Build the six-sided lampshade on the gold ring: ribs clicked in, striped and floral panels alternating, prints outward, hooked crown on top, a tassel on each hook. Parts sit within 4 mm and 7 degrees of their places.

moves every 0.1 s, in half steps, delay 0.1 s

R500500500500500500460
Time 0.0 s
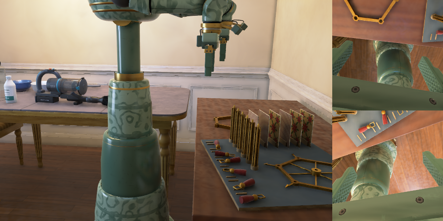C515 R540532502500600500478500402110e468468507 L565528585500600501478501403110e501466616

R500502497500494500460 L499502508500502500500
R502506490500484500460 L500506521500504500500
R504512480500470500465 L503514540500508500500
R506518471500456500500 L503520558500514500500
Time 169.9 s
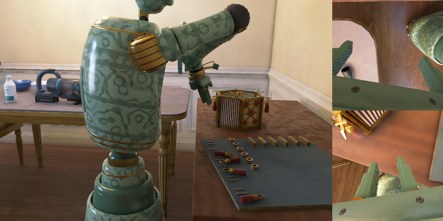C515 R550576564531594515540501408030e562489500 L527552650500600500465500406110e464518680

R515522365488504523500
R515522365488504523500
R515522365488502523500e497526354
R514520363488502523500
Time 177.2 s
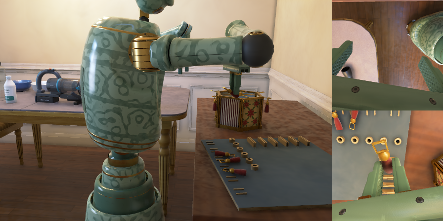C515 R567554526500600500466500594016e563510454 L527552650500600500465500406110e464518680

R499500498
hold
hold
hold
R499500498
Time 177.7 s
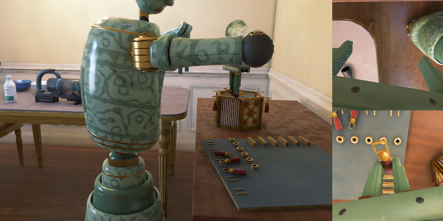C515 R567554526500600500466500594016e563510454 L527552650500600500465500406110e464518680

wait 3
B501502504
B503506516
B507513532
B510520547
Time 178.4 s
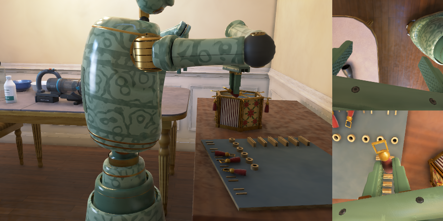C515 R569554533500600501462500593016e568510462 L522552655500600501470501405110e459518683

B512526558
B513528566
B513529568
B512528566
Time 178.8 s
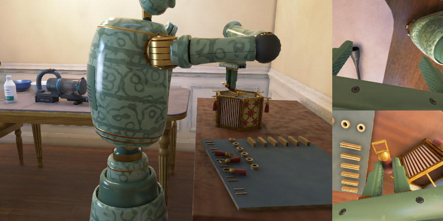C515 R571554567500600500445500584016e583510496 L502552678500600500488500401110e434518693

B511525558
B510520547
B507513532
B503506515
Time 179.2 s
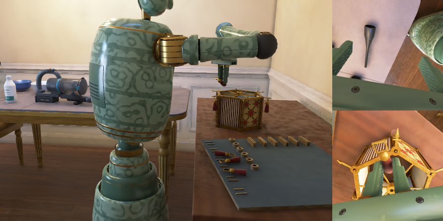C515 R568554592500600500434501575016e591510524 L484552693501600500503500400110e415518697

B503503510
B507506519
B513512536
B518517551
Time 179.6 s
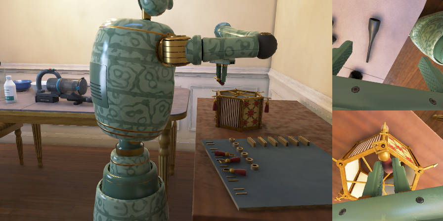C515 R567554602500600501429500571016e594510536 L477552697500600501509501400110e408518698

B521520561
B522522567
B523522567
B522521563
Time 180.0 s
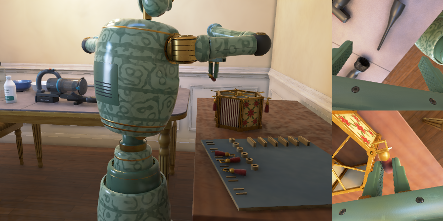C515 R560554634500600500417500556016e600510574 L454552711500600501528500404110e386518698

R500500500 B519518555
B514514543
B509508527
B504503511
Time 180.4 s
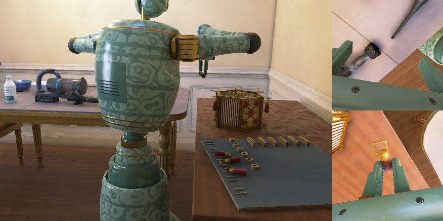C515 R552554656500600500410500545016e599510601 L437552717500600500540500408110e371518695

hold
hold
hold
hold
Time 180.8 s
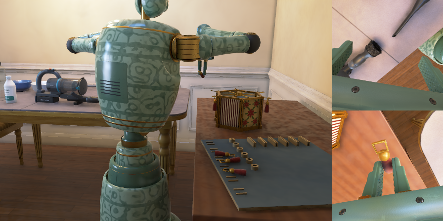C515 R552554656500600500410500544016e599510601 L437552717500600500541500409110e371518695

hold
hold
R496508493496490498500
R493518482489478496500
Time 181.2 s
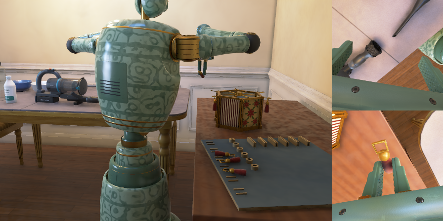C515 R552555655501600499409501542016e599510602 L437552717500600500541500409110e371518695

R489532472481464493500
R487542464474452491500
R487548458465442490500
R490550455461438489500
